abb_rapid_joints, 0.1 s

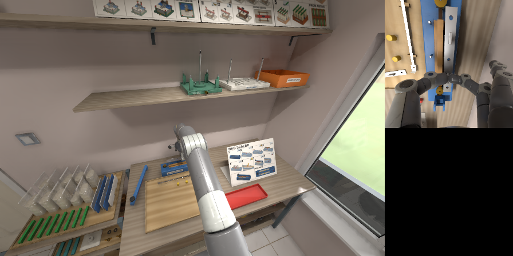R joints -2 61 -5 57 -14 70 -23, 798 -10 113, 5 0 -100, 100 0 5, 0, tips 0 -13 157, 30 100 175, 0 9 159, -30 100 175. Torso joints 795. Base. Camera 28 130 886, 81 -25 -53, -29 -96 0
MoveAbsJ [-1.6,60.6,-5.2,56.9,-13.8,70.5,-23.1], vmax, fine, tool0;
g_MoveTo 0.0;
Set_thumb [0.0,-13.1,157.1];
Set_index [30.3,99.8,174.6];
Set_middle [0.0,8.5,159.3];
Set_ring [-30.3,99.7,174.7];
Set_torso [794.5];
Set_base [0.0,0.0,0.0];

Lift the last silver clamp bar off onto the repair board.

MoveAbsJ [-3.3,54.4,-5.1,66.1,-13.1,66.9,-21.2], vmax, fine, tool0;
Set_thumb [0.0,3.2,146.8];
Set_index [30.3,99.5,174.8];
Set_middle [0.0,-16.8,140.9];
Set_ring [-30.3,99.4,174.8];
